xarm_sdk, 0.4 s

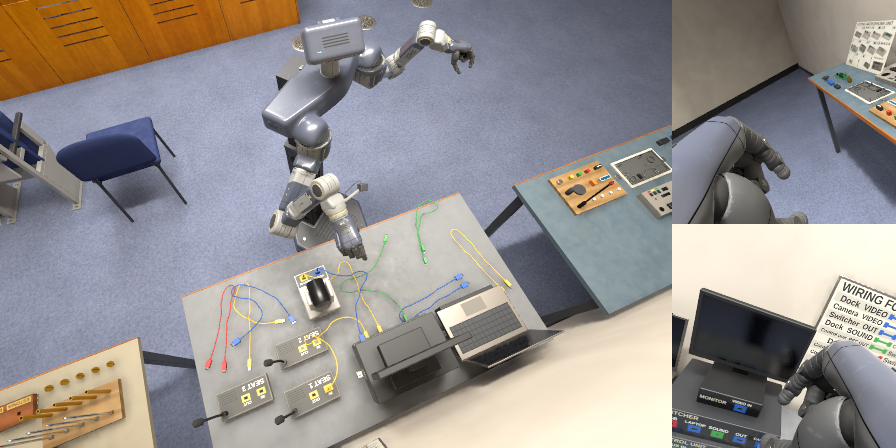R 412 -462 478, 47 -3 -88, 61 -72 35, 16, tips 15 25 124, 15 69 125, 6 43 74, -10 40 66, -21 39 59. L 412 472 473, 47 2 -88, -61 -72 -34, 19, tips 15 -23 124, 15 -71 126, 6 -44 74, -10 -40 66, -21 -39 60. Base. Camera 521 -831 1477, -21 37 -90, 88 48 0
right.set_servo_cartesian([412.5, -462.5, 478.0, 158.5, -18.4, 47.3])
right.set_gripper_position(146)
right.move_thumb(15.2, 24.8, 124.3)
right.move_index(14.9, 69.1, 125.3)
right.move_middle(6.4, 43.3, 74.5)
right.move_ring(-9.6, 40.4, 65.9)
right.move_little(-20.9, 38.8, 59.3)
left.set_servo_cartesian([411.8, 472.5, 473.1, -159.1, -18.9, -47.2])
left.set_gripper_position(171)
left.move_thumb(14.5, -23.2, 124.1)
left.move_index(15.3, -71.0, 125.6)
left.move_middle(6.2, -43.8, 74.1)
left.move_ring(-10.1, -40.5, 65.6)
left.move_little(-21.1, -38.9, 59.5)
base.move(0.0, 0.0, 0.0)

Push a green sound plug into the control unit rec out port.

right.set_servo_cartesian([411.5, -467.1, 476.6, 158.6, -18.6, 47.3])
right.set_gripper_position(151)
right.move_thumb(15.3, 24.6, 124.3)
right.move_index(14.7, 69.2, 125.3)
right.move_middle(6.2, 43.2, 74.7)
right.move_ring(-9.7, 40.6, 65.9)
right.move_little(-21.5, 38.5, 59.4)
left.set_servo_cartesian([411.0, 467.9, 475.2, -158.9, -18.7, -47.2])
left.set_gripper_position(169)
left.move_thumb(15.4, -23.7, 124.1)
left.move_index(14.8, -70.3, 125.6)
left.move_middle(6.1, -44.0, 74.2)
left.move_ring(-10.2, -41.2, 65.7)
left.move_little(-21.4, -39.1, 58.7)
base.move(-6.6, -76.3, -3.2)
